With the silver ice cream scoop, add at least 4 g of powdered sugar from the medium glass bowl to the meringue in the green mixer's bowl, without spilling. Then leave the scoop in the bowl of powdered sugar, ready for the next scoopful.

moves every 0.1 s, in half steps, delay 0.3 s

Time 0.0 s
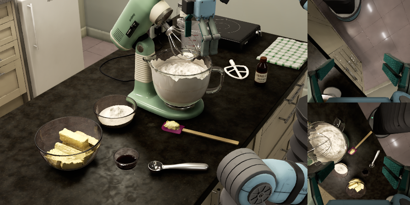C532 R531625525500600500536500407120e580556559 L531655359500600500537500407120e584616380

hold
R500494500 L500494500
R500480500e500480500 L500480500e500480500
R500462500e500462500 L500462500e500464500
R500452500e500452500 L500452500e500454500
R503458500e499458502 L503458500e500458500
R503472500e497470503 L502472501e502470501
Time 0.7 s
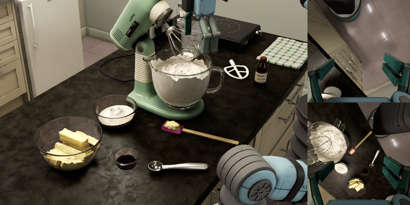C532 R531621525500600500537500407120e581552558 L531651359500600500537500407120e584612380

L500490500
hold
hold
hold
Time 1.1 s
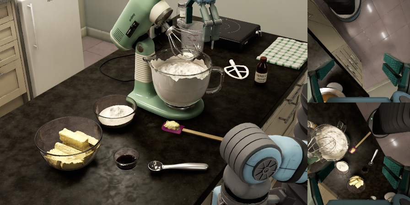C532 R532615525500600500536500407120e580546559 L531644359500600500537500407120e584605380

hold
R500500500
R499504502500494500500
R498512506500486500500
R495524512500474503500
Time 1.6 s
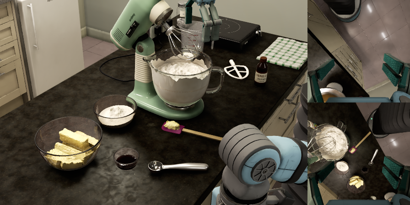C532 R531615525500600500537500407120e580546559 L531645359500600500537500407120e584606380

R491538516499462504500
R489550519500450506500
R486560519502438507500
R484572515502428510500
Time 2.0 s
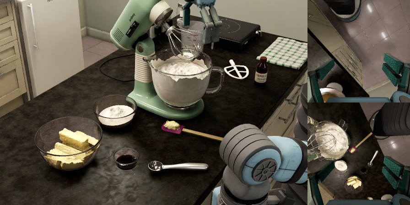C532 R531619527499600499549500413120e579553562 L531645359500600500537500407120e584606380

R481580510504422514500
R479588500504416517500
R476594488507410519500e501630508 Le500500500
R477596478510408522500
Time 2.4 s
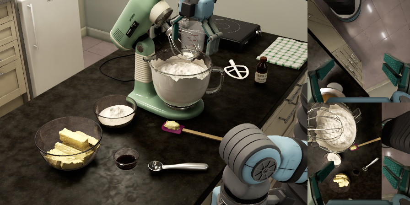C532 R527632531494600498582503443120e578573569 L531645359500600500537500407120e584606380

R476594463512408526500
R478592449515408529500
R480584438518410531500
R485574429522416532500
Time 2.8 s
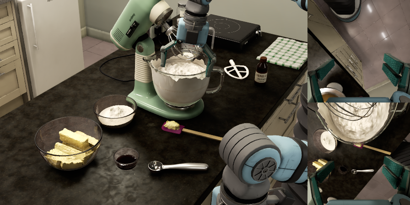C532 R523652528483598495598517503120e579602569 L531645359500600500537500407120e584606380

R489564421525424532500
R494550418526432528500
R500540418529436525500
R504528422529444522500
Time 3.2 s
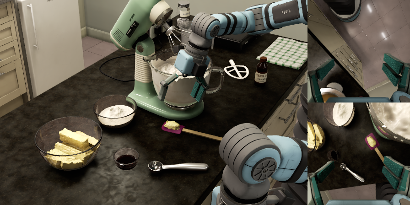C532 R519669515467594491572531562120e584631555 L531645359500600500537500407120e584606380

R512520425528450519500
R515512434528458514500
R518508439526462509500
R519502448523468507500
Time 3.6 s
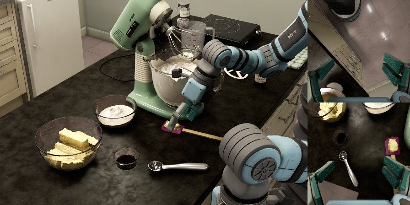C532 R518676499456589493533524591120e590650532 L531645359500600500537500407120e584606380

R520498456520474504500
R519498466517480502500
R514498475511486499500
R509498484506490500500
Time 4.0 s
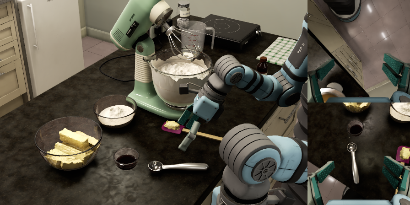C532 R522678487451587497505506600120e597657511 L531645359500600500537500407120e584606380

R505498491503494500500
hold
hold
R502502501500502497460
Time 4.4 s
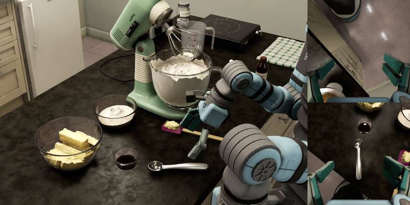C532 R524677483451587498497500600120e600658504 L531645359500600500537500407120e584606380

R503506500501500496460
R504514501501500493460
R507520501499500489460
R507524501500500484460
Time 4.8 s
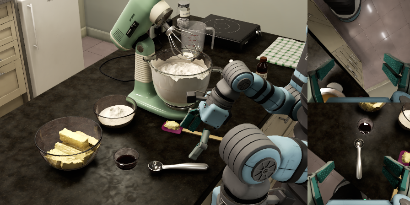C532 R525677483453588499498500600112e600658503 L531645359500600500537500407120e584606380

R508526499502498483476
R508528499500498482500
R510528501499498483500
R509528502500498487500
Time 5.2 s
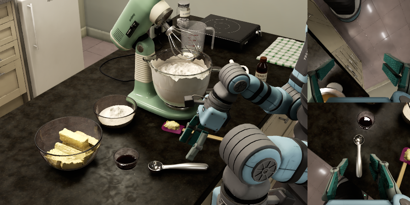C532 R526683483462592499497500600041e597658504 L531645359500600500537500407120e584606380

R507528501501500490500
R503528500501500493500
R501528498
R500526500
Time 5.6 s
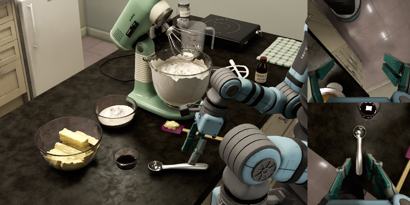C532 R528688483470595499496500600041e595657505 L531645359500600500537500407120e584606380

R502522501
R502516501
R502510501
hold
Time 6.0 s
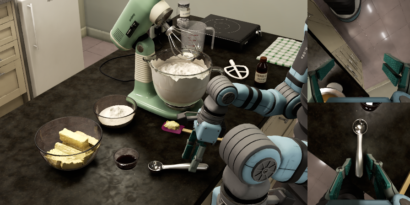C532 R528694483473596499496500600041e596657505 L531645359500600500537500407120e584606380

R500500500
R500498500500500500460
hold
hold
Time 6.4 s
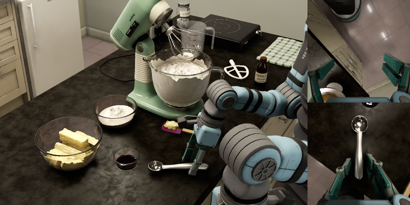C532 R528695483472596499496500600041e597658506 L531645359500600500537500407120e584606380

hold
hold
hold
R500494500
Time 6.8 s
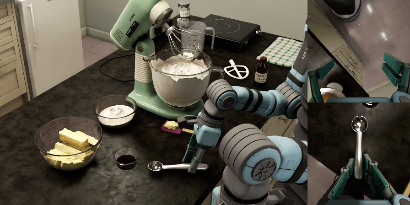C532 R528695483473596499496500600024e597658506 L531645359500600500537500407120e584606380

R499488502
R495476503499502502500
R492466506497504500500
R488464508493510502500
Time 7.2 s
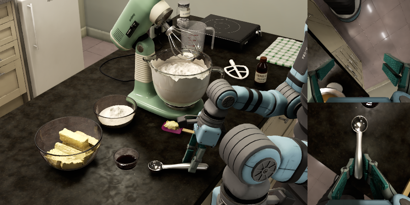C532 R528694483473596499496500600023e596657506 L531645359500600500537500407120e584606380

R484470510492516503500
R479476509486524507500
R477484509483530507500
R475488507481532510500
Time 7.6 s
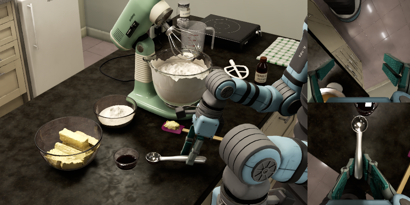C532 R525688484471596497502504600023e593656509 L531645359500600500537500407120e584606380

R472490508482530511500
R471490509484530513500
R468490509485532514500
R468488509483532514500
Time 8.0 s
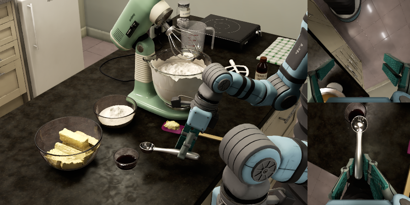C532 R519685486463593492525518595023e590655514 L531645359500600500537500407120e584606380

R468488509483530514500
R468488512481530513500
R468488512480530511500
R465486512480530511500
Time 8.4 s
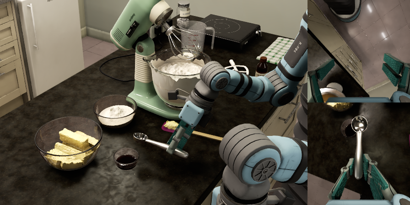C532 R513683488455589491542530586023e590654518 L531645359500600500537500407120e584606380

R465486512481530513500
R466486515480530514500
R466486515481530516500
R464486517481530516500
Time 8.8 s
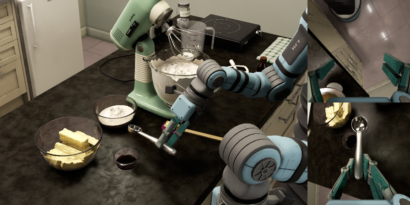C532 R506681491446583489556545570023e588653522 L531645359500600500537500407120e584606380

R463486518481532516500
R463486518483530514500
R462484520481528516500
R466486521480526514500
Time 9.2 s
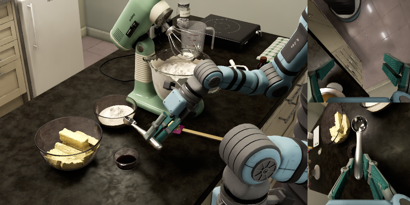C532 R499678494436576491564560549023e588652525 L531645359500600500537500407120e584606380

R468486522480526514500
R466486524480528514500
R466486524478528516500
R465486525480528517500
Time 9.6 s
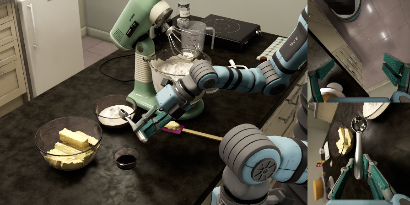C532 R491675498428569493565571527023e586651526 L531645359500600500537500407120e584606380

R464486527483528517500
R465484528483530517500
R464484530481530518500
R465486531481528518500
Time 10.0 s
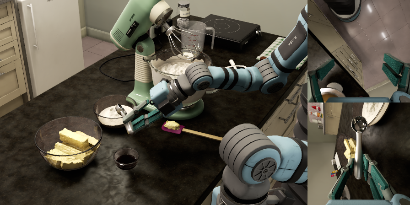C532 R484673503420560499560580504023e584650527 L531645359500600500537500407120e584606380

R465486531481526518500
R467486532479526519500
R468486533479526519500
R467486535479526519500
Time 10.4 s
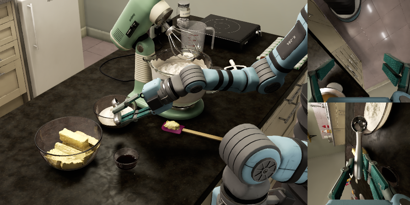C532 R476670509414550508548586481023e582649526 L531645359500600500537500407120e584606380

R467486535480524517500
R467488538480526517500
R469488539480526517500
R473490535483526517500
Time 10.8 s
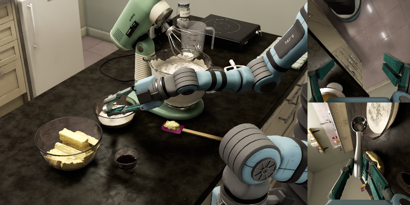C532 R468667518410540517530585458023e579648525 L531645359500600500537500407120e584606380

R477490530484524515500
R485492521491516511500
R493494515495510506500
hold
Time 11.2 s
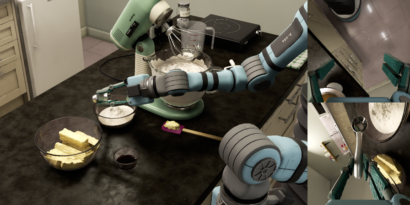C532 R463665524410533527513581443023e574646522 L531645359500600500537500407120e584606380

hold
hold
R503504500500500506500
R506508502498500514500
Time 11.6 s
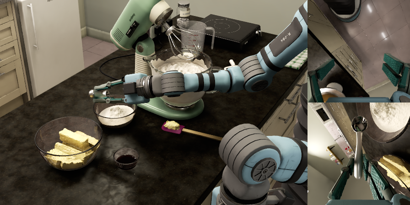C532 R462665526410532529510581442023e573646522 L531645359500600500537500407120e584606380

R510514506495500524500
R513520509491500532500
R516526512487500531500
R518528510482500530500
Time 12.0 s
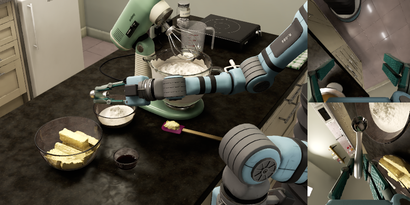C532 R463667527407521529500580440023e575647522 L531645359500600500537500407120e584606380

R519528511477500520500
R516524512477500509500
R511516512484500491500
R506508508491500477500
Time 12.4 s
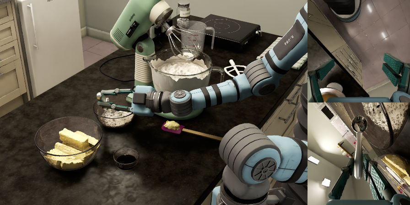C532 R466672529404509527487572431023e579649521 L531645359500600500537500407120e584606380

R502502501496500468500
R497502497499500465500
R491504498499500462500
R486504498500500460500
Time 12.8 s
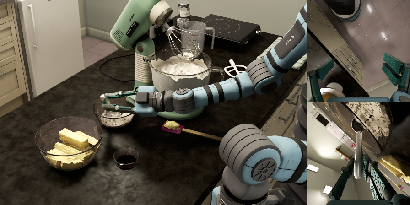C532 R468675530407526526497567426023e580649525 L531645359500600500537500407120e584606380

R482506500497500461500
R480506501494500461500
R482504503493500459500
R485504503493502462500
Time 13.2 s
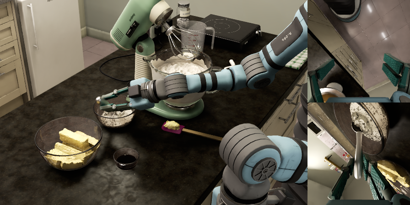C532 R464676530418550526515564425023e573644525 L531645359500600500537500407120e584606380

R485504503494502461500
R485504503496502462500
R489502498499498465500
R494502492503494469500
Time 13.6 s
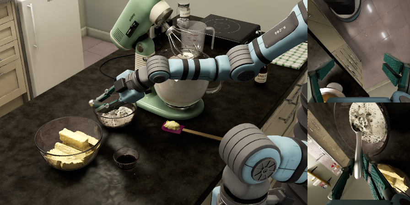C532 R461677531432569524529556422023e560636522 L531645359500600500537500407120e584606380

R502500486511486475500
R509498481518478479500
R513496479519472482500
R513496482514470483500
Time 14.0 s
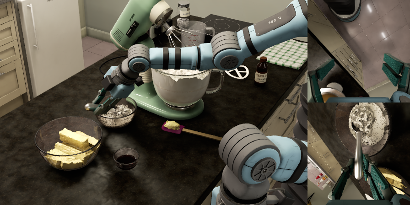C532 R460678529449583523548549427023e549623515 L531645359500600500537500407120e584606380

R514496483511468481500
R516496485508468478500
R517496486508468478500
R519496487507468480500
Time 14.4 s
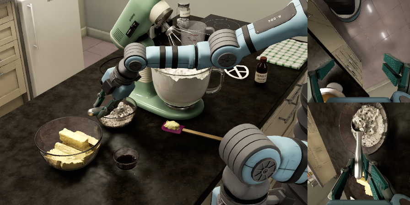C532 R462678526454586522565549443023e548622513 L531645359500600500537500407120e584606380

R520496489507468480500
R522494490510468479500
R523496491513470479500
R522496493513472479500
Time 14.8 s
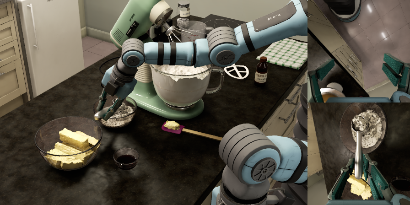C532 R466677523464592517585539465023e547620513 L531645359500600500537500407120e584606380

R521496494511472481500
R522496496513470482500
R524496497514472483500
R524498500516472482500
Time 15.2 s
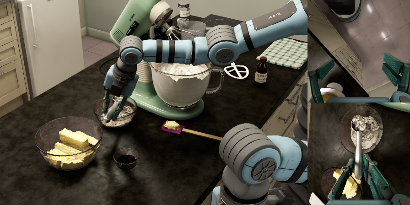C532 R470676521473594518594530485023e546618511 L531645359500600500537500407120e584606380

R523496501517474483500
R521496500516476485500
R517498502512482489500
R511498502508488494500
